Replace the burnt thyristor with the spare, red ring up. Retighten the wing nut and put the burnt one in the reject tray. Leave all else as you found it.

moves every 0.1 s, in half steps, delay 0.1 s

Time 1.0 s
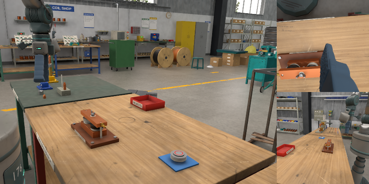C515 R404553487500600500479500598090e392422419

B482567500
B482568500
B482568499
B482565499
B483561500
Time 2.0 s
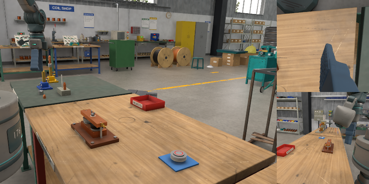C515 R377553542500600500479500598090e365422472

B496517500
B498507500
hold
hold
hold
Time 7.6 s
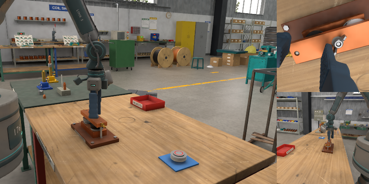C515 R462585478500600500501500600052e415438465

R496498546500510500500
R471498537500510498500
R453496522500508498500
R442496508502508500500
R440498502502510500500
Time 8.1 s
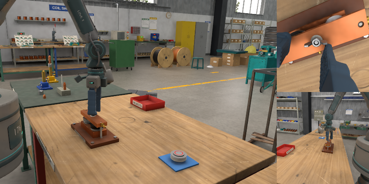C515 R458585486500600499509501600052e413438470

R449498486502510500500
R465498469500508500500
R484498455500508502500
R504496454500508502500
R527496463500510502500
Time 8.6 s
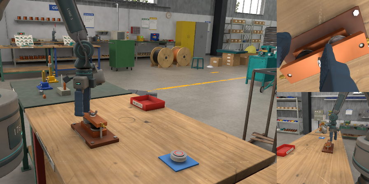C515 R449585479500600500518500598052e409434466

R545498476500510500500
R554498488498508500500
R554498496498508498500
R545498514500510498500
R527496533500510500500
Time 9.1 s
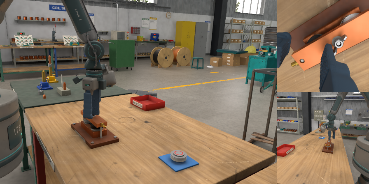C515 R461585476500600500525500597052e414437464

R504496544500508500500
R484496545500508498500
R463498535500508498500
R449498524500508498500
R442498512500510500500
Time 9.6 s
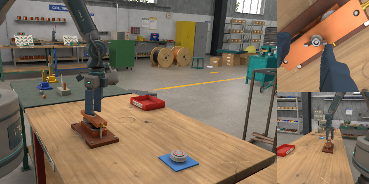C515 R459585486500600499533501594052e413438469

R446496502502510500500
R457496480502508502500
R472498461500508502500
R498498454500510500500
R518498457500510500500
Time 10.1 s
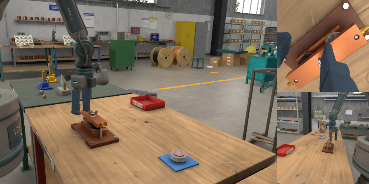C515 R448584482500600500541500591052e408434468

R539498464500508500500
R547498472500508500500
R549496486498510500500
R548496502498510500500
R537498525500508498500
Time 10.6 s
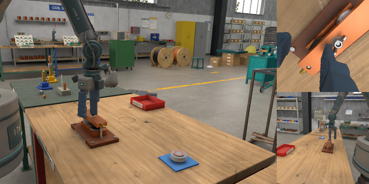C515 R459584476499600500549500587052e413436463

R520498539500508498500
R492496544500508498500
R470496541500508498500
R453498536500510500500
R449498530500510500500
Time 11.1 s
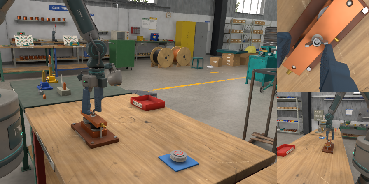C515 R459584485500600499555500583052e413438468

R450498512502508500500
R454496490502508500500
R465498467500510500500
R480498455500508502500
R506498454500508502500
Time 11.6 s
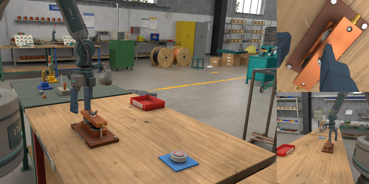C515 R449584484501600500562500578052e408434469

R528496459500510500500
R543498462500510500500
R545498468500508500500
R546496490500508500500
R541496516498510498500
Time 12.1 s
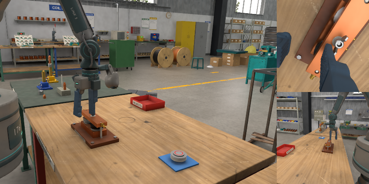C515 R457584475500600500568500573052e412436463

R523498535498510498500
R512498544500508498500
R509498536
R509498524
R495504520
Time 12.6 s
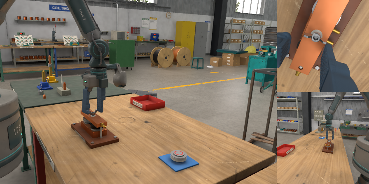C515 R463584483500600500573500569052e414438467

R481508521
R481506515
hold
hold
hold
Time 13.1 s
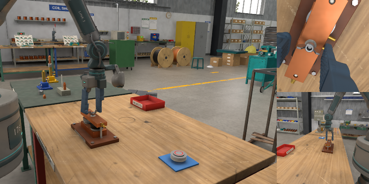C515 R460585487500600500573500569052e414439470

R496500496500506500500
R494504492500510500470
R496504494500508500500
hold
hold
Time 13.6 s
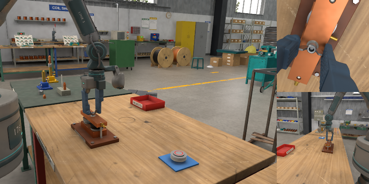C515 R460586486500600500576500565038e415439469

R498498500500492500500
R492496504500456500500
R488494508500418500500
R484494507500398502500
R482494505500394502500
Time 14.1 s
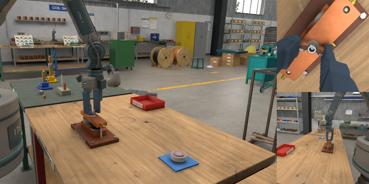C515 R458586487500600500544500590037e414439470

R480494501500394502500
R480494499500394502500
R482494495500394502500
R482494491500394502500
R483494487500394502500
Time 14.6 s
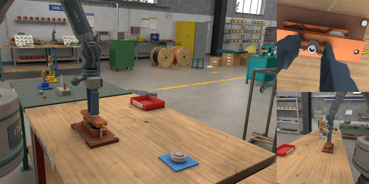C515 R454586486501600500441500581037e411437470

R485494487500402502500
R492496490500438502500
hold
hold
hold
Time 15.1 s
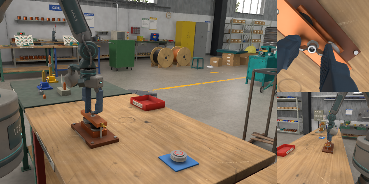C515 R452585485500600500411500545037e411436469

hold
hold
R496498500
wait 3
R496494498
R496490498
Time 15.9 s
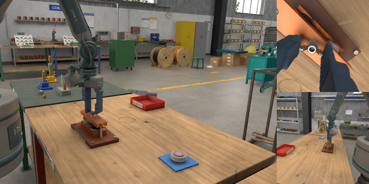C515 R452585485500600500411500545037e411436469

R498484498
R500476496500496500500
R497468486500484498500
R491466468500468500500
R483478435500458500500
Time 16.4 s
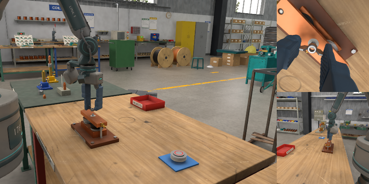C515 R452581484500600500409500541037e407433467

R480494409500454500500
R478514395498450500500
R476528393498448500500
R476542397498448500500
R478550401498448500500
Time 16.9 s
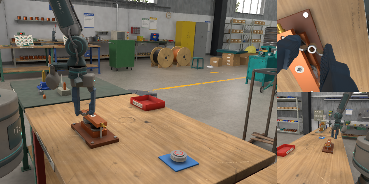C515 R447581461500600501400500498037e406431455

R481562411498448500500
R481570421498452500500
R486572445498456500500
R491566468498462498500
R496552488498476498500
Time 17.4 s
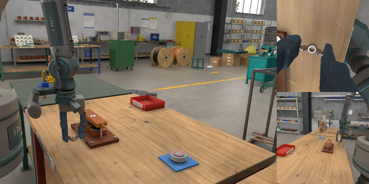C515 R442600438499600501413500451037e423444440

R496538498
R498524500
R498514500
R498506500
hold
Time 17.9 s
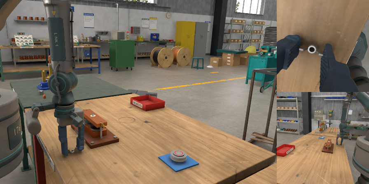C515 R442609437500600500417500445037e429450438

hold
R498498500
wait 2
R498498502
R498498502500500500515
hold
R500498502
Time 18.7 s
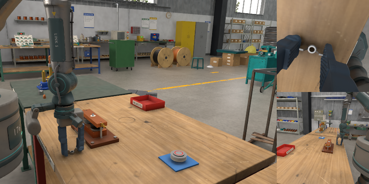C515 R442609437500600500416500445037e429450438

hold
hold
hold
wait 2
R494494498
R492488498
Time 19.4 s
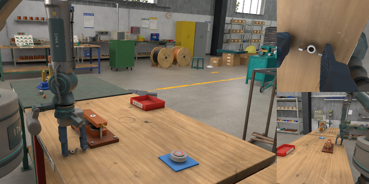C515 R442609437500600500416500445052e429450439

R494474498
R496460502500500500508
R498440508
R501424520
R508412548
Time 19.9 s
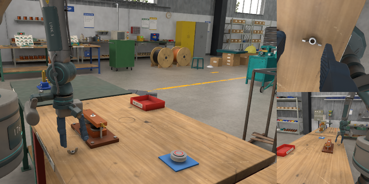C515 R441596439500600500417500445060e417439441

R515412577
R522428601
R524448615
R525474623
R525494619
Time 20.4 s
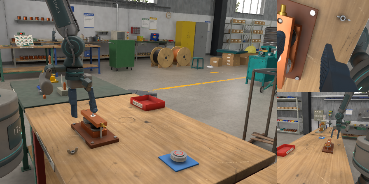C515 R447580465500600499416500445060e404430457

R518516591502500500500
R510528558
R505522526
R500508508
hold
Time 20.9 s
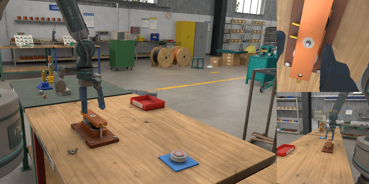C515 R450584479500600499416500445060e409434466

hold
hold
hold
R500500498
hold
hold
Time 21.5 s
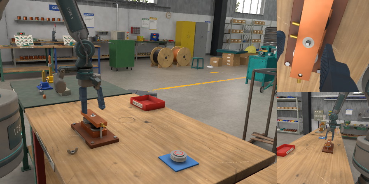C515 R450584479500600500416500445060e409434466

hold
R500512500
R502524500
R504532502
R502530502
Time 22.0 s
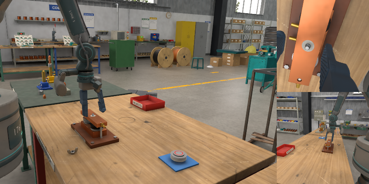C515 R451588479500600500416500445060e412436466

R502520502
R502508502
R502500502
hold
R500498500500500500468
hold
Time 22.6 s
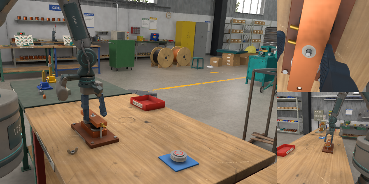C515 R452592479500600500417500445060e416440468

hold
hold
hold
hold
hold
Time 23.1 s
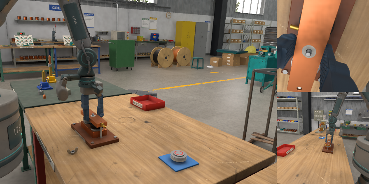C515 R452592479500600500417500445044e416440468

hold
R500492500
R500486500
R500474500
R498462500
R498454500
R502446502
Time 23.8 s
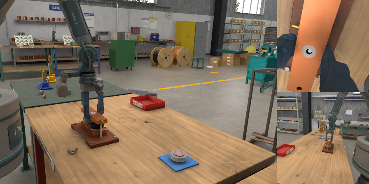C515 R452588480499600499417499445044e413438467

R521448513
R543460528
R572500547
R590536559
R590566561
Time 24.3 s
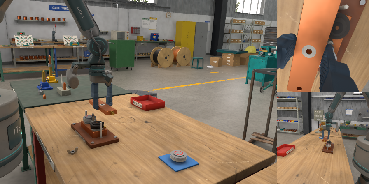C515 R463583487499600499417498445044e412437468

R578576553
R554578538
R533572523
R514552509
R504532502
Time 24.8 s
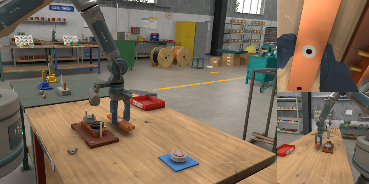C515 R479605498499600499417498445044e431458478

R500514498
R500508498
hold
hold
R498502498500500500513
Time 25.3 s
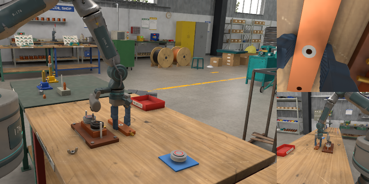C515 R479609498500600500417500445044e434462480

R498500498
hold
hold
R498498498
hold
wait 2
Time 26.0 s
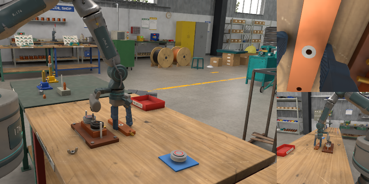C515 R479609498500600500417499445057e434462480

hold
hold
R496496498
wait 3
R496494496
R494488494
R494476496
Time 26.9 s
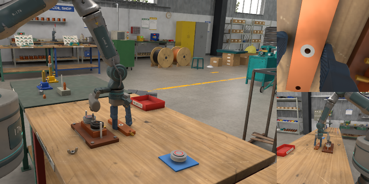C515 R479608497500600500417500445057e433461479

R496466496500500498515
R494450492494500496500
R487434482490500492500
R473418465486500491500
R454410444484500489500
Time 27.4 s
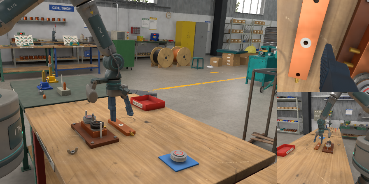C515 R477596495504600495417500445072e427453478

R441416428482500489500
R433432419482500489500
R429460413482500489500
R431488415482500491500
R452518438482500493500
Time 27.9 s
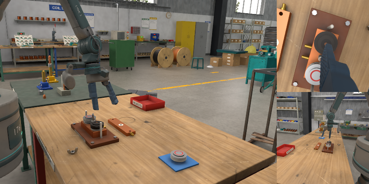C515 R458580473515596478417501445072e406434469

R475536467484500493500
R490530488
R494510496496500498500
hold
hold
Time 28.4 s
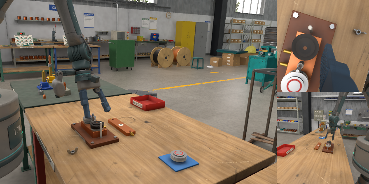C515 R455585469519594471417500445072e410436472

R500522498
R502544500
R502552502
R502544502
R502528502
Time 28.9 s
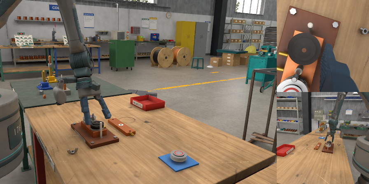C515 R456594469519594471417499445072e416442475

R502512502
hold
R500498500
R500496498500500500468
hold
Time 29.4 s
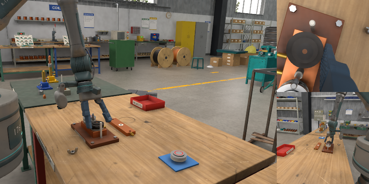C515 R457597469519594471417500445072e419445476

hold
hold
hold
hold
hold
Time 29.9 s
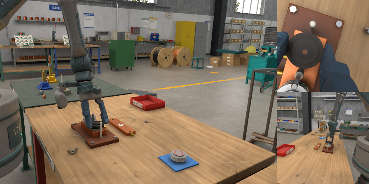C515 R457597469519594471417500445055e419445476

hold
R498492498
R498484500
R498470500
R498456498
R498442498
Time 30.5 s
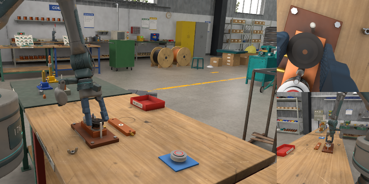C515 R457593469518594471417499445055e417443476

R500434504
R513430526502490500500
R530432551502480502500
R549450582502472504500
R562474604504470504500
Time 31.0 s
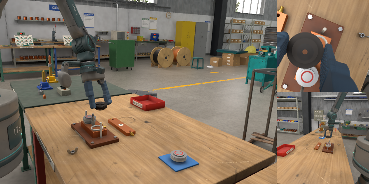C515 R461576477520594474422499437055e405433472

R568494613504468504500
R569502615504464502500
R567508616504462500500
R566510614506462500500
R566516614504462500500
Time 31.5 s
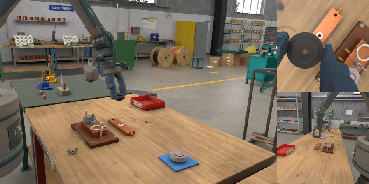C515 R481577510523596484449498414055e412443486

R568518611504462500500
R566520614504460498500
R566522612504460496500
R566524612504460496500
R568524611504462496500
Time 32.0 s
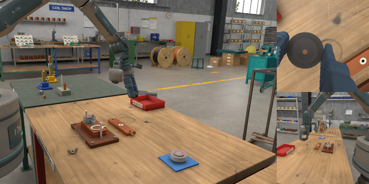C515 R497582538527596493479499402055e420456496

R568526611504464494500
R568528609504464492500
R566528608504466492500
R564526604502468492500
R551522582502470492500
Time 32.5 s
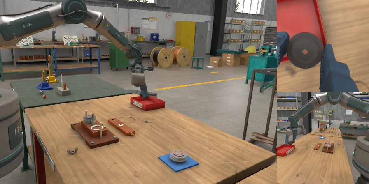C515 R515590568530595503511500401055e429482509

R536516559502474494500
R519504527504484494500
R506498506
hold
hold
